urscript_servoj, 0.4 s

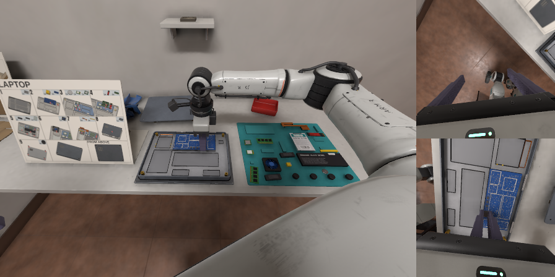R joints 87 36 -91 95 -93 87 -7, 485 -164 841, 0 0 -100, 91 -42 0, 12. L joints 111 79 -86 126 -72 108 -106, 320 340 997, 0 0 -100, 42 -91 0, 128. Torso joints 305. Base. Head -24 47. Camera 143 -32 1274, 62 -28 -73, -41 -91 0
servoj([1.5149, 0.6338, -1.5899, 1.6513, -1.6167, 1.5230, -0.1151]) # right
rq_move(232) # right
servoj([1.9424, 1.3871, -1.4988, 2.1959, -1.2503, 1.8815, -1.8481]) # left
rq_move(0) # left
set_torso([0.305])
set_base([0.000, 0.000, 0.0000])
set_head([-0.4198, 0.8190])

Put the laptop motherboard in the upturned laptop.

servoj([1.5097, 0.6355, -1.5918, 1.6513, -1.6232, 1.5164, -0.1167]) # right
rq_move(239) # right
set_base([0.000, 0.000, -0.0004])
